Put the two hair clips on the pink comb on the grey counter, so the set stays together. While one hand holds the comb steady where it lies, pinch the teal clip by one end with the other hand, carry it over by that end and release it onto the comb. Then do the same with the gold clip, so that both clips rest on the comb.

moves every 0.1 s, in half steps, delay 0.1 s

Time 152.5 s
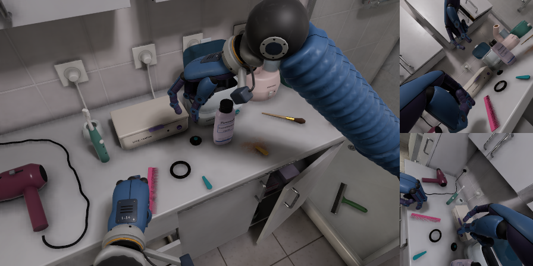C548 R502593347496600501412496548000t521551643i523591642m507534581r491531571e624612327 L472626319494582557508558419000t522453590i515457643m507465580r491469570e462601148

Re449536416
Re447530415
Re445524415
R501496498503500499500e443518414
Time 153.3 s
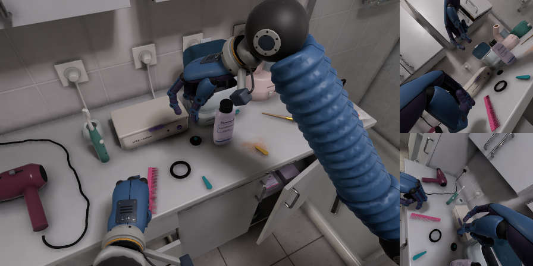C548 R501593347496600502413496548000t522551643i523591642m507534581r491531571e605622294 L472626319494582557508558419000t522453590i515457643m507465580r491469570e462601148

hold
hold
R504504498500494500500 L502514497
R507514497500486500500e528502520 L502532497
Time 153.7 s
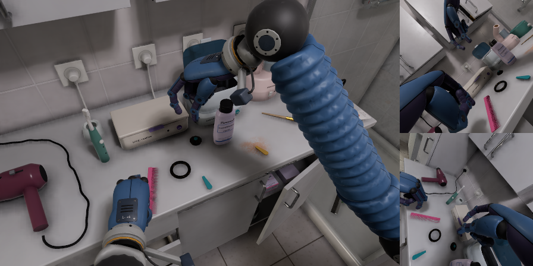C548 R502593347496600502412496548000t522551643i523591642m507534581r491531571e605622295 L472626319494582557508558419000t522453590i515457643m507465580r491469570e462601149

R511528497500478500500e555502544 L503552499
R514538500499470502500e573500560 L503562499
R516548501499466502500e585492572 L503554499
R515552498499462502500e593482582 L503536499
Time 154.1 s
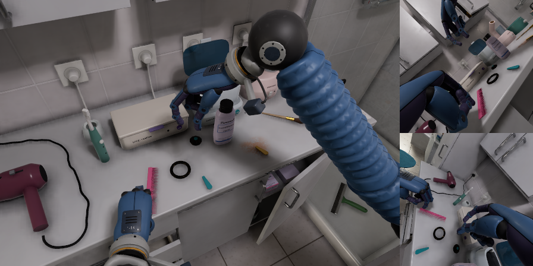C548 R503600347496600502405496531000t522551643i523591642m507534581r491531571e615623303 L472639319494582557508557419000t522453590i515457643m507465580r491469570e466604148

R515552498499460502500e592472586 L501524498
R517552496497460501500e575474569 L501518498
R517552496497460501500 L501508498
R515552498499460502500
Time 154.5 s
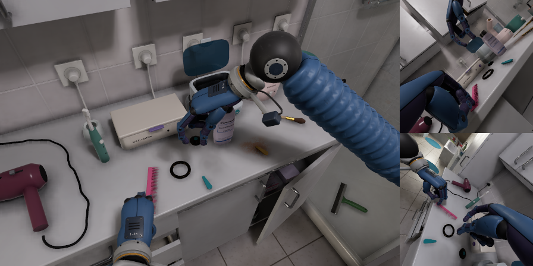C548 R506612346496600500400496503000t522551643i523591642m507534581r491531571e634618319 L472643319494582558508558419000t522453590i515457643m507465580r491469570e469607148

R515552498499462502500 Li500502499
R515552498498462499500
R515550498500462500500 L502502501
R513544499499466502500
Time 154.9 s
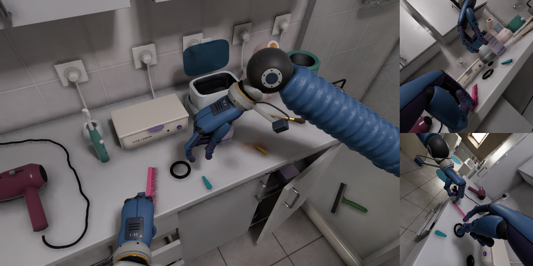C548 R509623346496600499403496474000t521551643i523591642m507534581r491531571e641616323 L472644319494582558508558419000t522453590i515457643m507465580r491469570e469607148

R510532499499474502500 Li500503499
R507520500500484500500
R506510499500492500500
Li501503499
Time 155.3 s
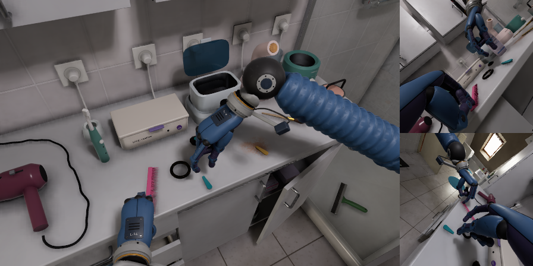C548 R511630346496600498409496459000t521551643i523591642m507534581r491531571e643615325 L472643319494581558508558419000t522453590i515457643m507465580r491469570e469607148

hold
Li501504498
R503498499t500501500
R506508494
R509520486500498500500
R510534480 Li500505499
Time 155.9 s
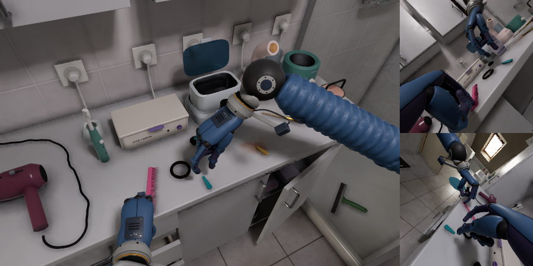C548 R511631345496600498409495458000t522552643i523591642m507534581r491531571e644615325 L472644319494581558508558419000t522453590i516457642m507465580r491469570e469607148

R511542479500498500500
R510542485
R505532492e505510482 Li501505498
R502522497e500508486
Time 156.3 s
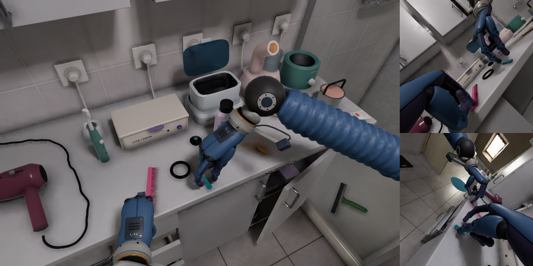C548 R513640341496600498410496457000t522553643i523591642m507534581r491531571e647618321 L472643319494581558508558419000t522453590i515457643m507465580r491469570e469607148

R502516497
R503508499 Li501505497
Rt500501500
Rt500501499
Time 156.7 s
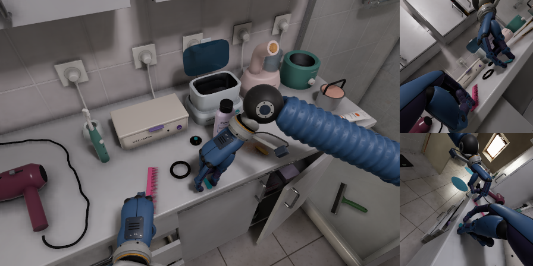C548 R513644341496600498410496457000t522553643i523591642m507534581r491531571e647619319 L472643319494581558508558419000t522453590i515457643m507465580r491469570e469607148

Rt499501499
Ri501497500
Rt498499500
Rt498496501i501497500
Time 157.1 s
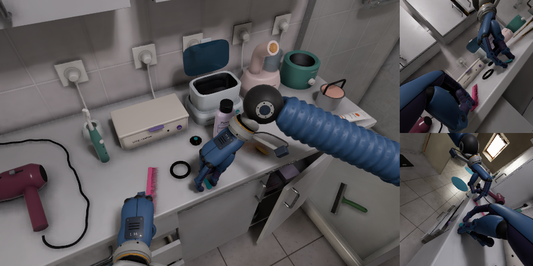C548 R513644341496600498410496457000t521554642i524589642m507534581r491531571e648619319 L472643319494581558508558419000t522453590i515457642m507465580r491469570e469607148

Rt499496501i501497500
Rt500496501 Li501506498
Rt501496501i500497500
Rt501496501
Rt501496501i500497500
hold
Rt500497501i499498500
Rt500498501i500498500
Rt499498500 Li501506497
Rt499499500i500498500
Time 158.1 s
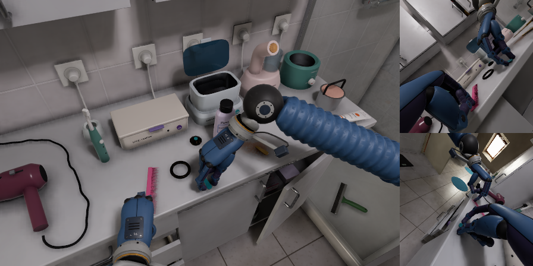C548 R513644341496600498410496457000t522551643i524582642m507534581r491531571e647619319 L472643319494581558508558419000t522453590i515458642m507465580r491469570e469607148

hold
Ri499498500
Rt499499500
Ri500498500
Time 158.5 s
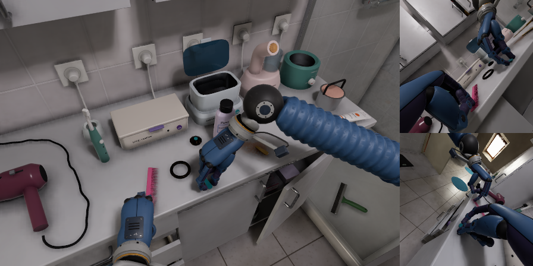C548 R513644341496600498410496457000t521551642i524580642m507534581r491531571e648619319 L472643319494581558508558419000t522453590i515458642m507465580r491469570e469607148

Ri500498500
hold
Rt499498501i500498500
hold
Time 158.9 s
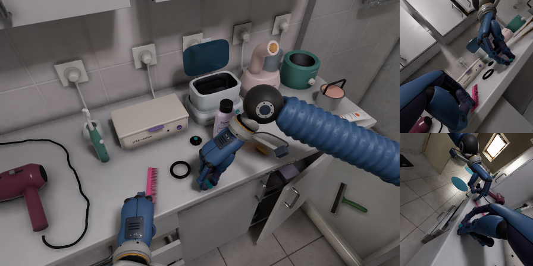C548 R513644341496600498410496457000t521551642i524578642m507534581r491531571e648619319 L472643319494581558508558419000t522453590i515458642m507465580r491469570e469607148

hold
Rt500499500i500498500 L503502499i500506498
hold
hold
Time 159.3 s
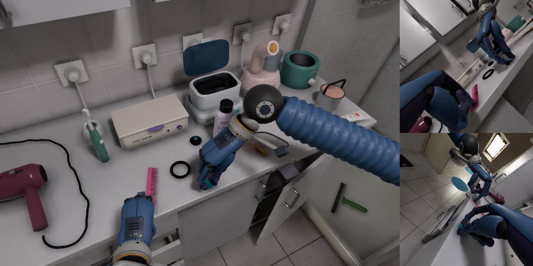C548 R513644341496600498410496457000t521551643i524577642m507534581r491531571e647619319 L472643319494581558508558419000t522453590i515458642m507465580r491469570e469607148

hold
Li500505498
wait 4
R503490499t500499500 Li500504498
R503480499
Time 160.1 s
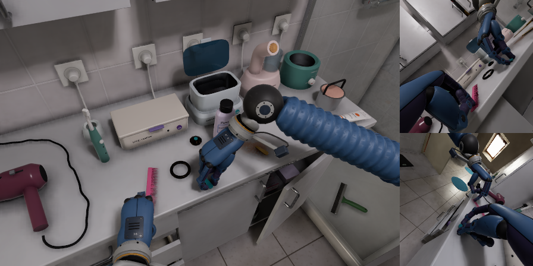C548 R513644341496600498410496457000t521551642i524577642m507534581r491531571e647619319 L472643319494581558508558419000t522453590i515459642m507465580r491469570e469607148

R497468501
R494460501
R493464500
R493472500
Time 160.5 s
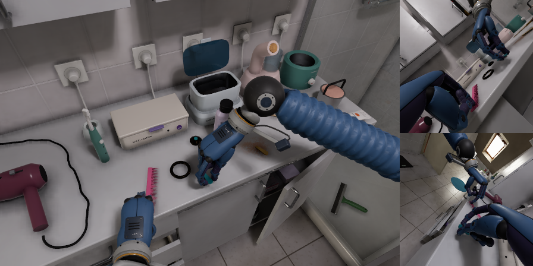C548 R512638341496600498410496457000t521550643i524577642m507534581r491531571e646618321 L472643319494581558508558419000t522453590i515459642m507465580r491469570e469607148

R496482500t500501500
hold
Ri500498500
hold
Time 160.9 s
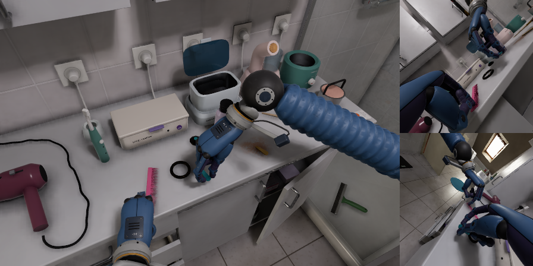C548 R511635341496600498410496457000t521550643i524577642m507534581r491531571e644617322 L472643319494581558508558419000t522453590i515458642m507465580r491469570e469607148

R501496498
R490492501500502500500 Li500503498
R476486501500506500500
R457478501500514500500
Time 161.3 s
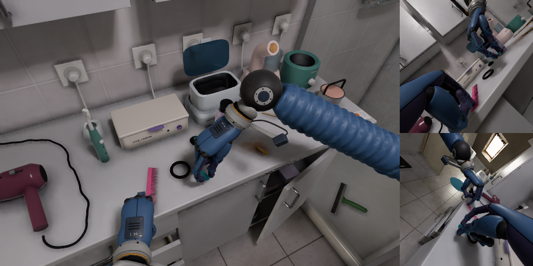C548 R509634341496600498409496458000t521550643i524576643m507534581r491531571e644617322 L472643319494581558508558419000t522453590i515458642m507465580r491469570e469607148

R441474500500522500500 Li500504499
R431476501500530500500
R428484502502534501500e449486513
R425502502502534501500e461472535
